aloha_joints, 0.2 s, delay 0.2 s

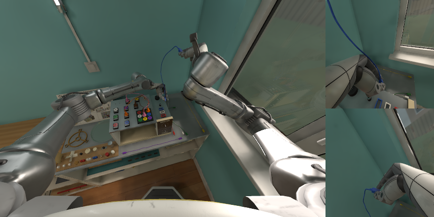R joints 51 34 -41 133 -5 -100 130, 647 -93 1433, 74 56 -36, 64 -76 14, 1, tips 16 38 134, 17 61 135, 7 48 69, -11 47 61. L joints 61 34 -62 84 81 -44 28, 703 -16 1098, -30 -41 -86, -82 57 1, 0, tips 16 -37 134, 18 -59 135, 7 -48 68, -11 -46 60. Torso joints 940. Base. Head 0 49. Camera 137 0 1636, 66 0 -75, 0 -100 0
[1.056, 0.602, -1.082, 1.473, 1.416, -0.768, 0.480, 0.00, 0.016, -0.037, 0.134, 0.018, -0.059, 0.135, 0.007, -0.048, 0.068, -0.011, -0.046, 0.060, 0.895, 0.585, -0.724, 2.319, -0.084, -1.739, 2.270, 0.01, 0.016, 0.038, 0.134, 0.017, 0.061, 0.135, 0.007, 0.048, 0.069, -0.011, 0.047, 0.061, 0.940, 0.000, 0.000, 0.000, 0.001, 0.850]

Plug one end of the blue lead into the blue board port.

[1.010, 0.781, -1.080, 1.704, 1.347, -0.755, 0.624, 0.00, 0.019, -0.066, 0.122, 0.023, -0.031, 0.121, 0.007, -0.048, 0.068, -0.011, -0.046, 0.060, 0.711, 0.504, -0.901, 2.378, -0.386, -1.785, 2.378, 0.00, 0.019, 0.051, 0.130, 0.020, 0.046, 0.130, 0.007, 0.048, 0.068, -0.011, 0.046, 0.061, 0.940, 0.000, 0.000, 0.000, -0.001, 0.850]
